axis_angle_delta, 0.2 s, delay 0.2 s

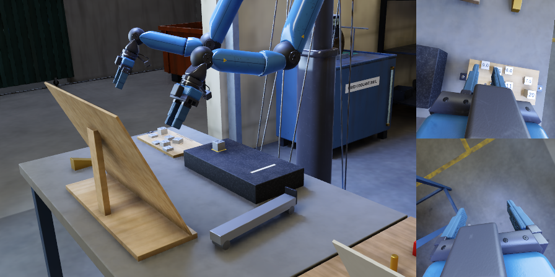R 568 -522 104, 45 -14 -88, -28 -96 0, 94. L 672 157 94, 55 2 -83, 2 -100 -1, 31. Base. Camera 1313 1353 494, -51 -80 -32, -83 55 -5

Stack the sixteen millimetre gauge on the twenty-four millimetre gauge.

right position: 0.0 0.0 0.0
left position: 0.7 -4.3 -2.7; rotation: -0.58 -0.49 -0.65 0.7
